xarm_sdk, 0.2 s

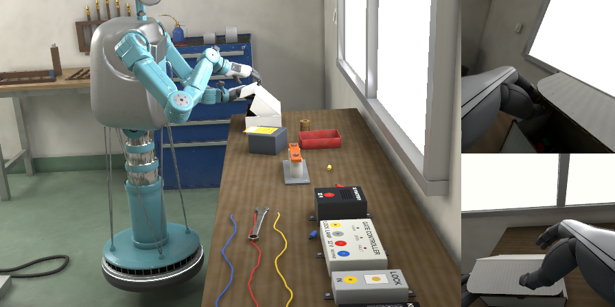R 495 -43 208, 25 67 -70, 95 -30 5, 68, tips 15 5 124, 21 88 125, 4 89 125. L 528 116 100, 89 -32 -31, -39 -90 -21, 0, tips 15 -39 124, 19 -54 126, 4 -50 123. Base. Camera 568 -2427 713, -7 94 -32, 100 5 -6
right.set_servo_cartesian([494.7, -43.5, 207.6, 175.8, -45.5, 75.4])
right.set_gripper_position(602)
right.move_thumb(15.1, 5.2, 124.2)
right.move_index(20.9, 87.8, 125.4)
right.move_middle(3.7, 88.5, 125.2)
left.set_servo_cartesian([528.2, 115.8, 100.4, -146.8, -67.9, -54.8])
left.set_gripper_position(0)
left.move_thumb(15.3, -38.6, 124.1)
left.move_index(18.7, -53.6, 125.9)
left.move_middle(4.5, -50.4, 123.1)
base.move(0.0, 0.0, 0.0)

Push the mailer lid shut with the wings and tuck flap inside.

right.set_servo_cartesian([502.3, -12.0, 203.0, 180.9, -42.7, 79.9])
right.set_gripper_position(603)
right.move_thumb(15.1, 5.1, 124.2)
right.move_index(20.9, 88.0, 125.4)
right.move_middle(3.8, 88.7, 125.3)
left.set_servo_cartesian([527.7, 114.9, 97.6, -147.2, -67.4, -54.9])
left.move_thumb(12.3, -45.6, 122.1)
left.move_index(19.7, -44.6, 122.9)
left.move_middle(4.6, -49.1, 122.4)
base.move(0.0, -0.1, 0.0)
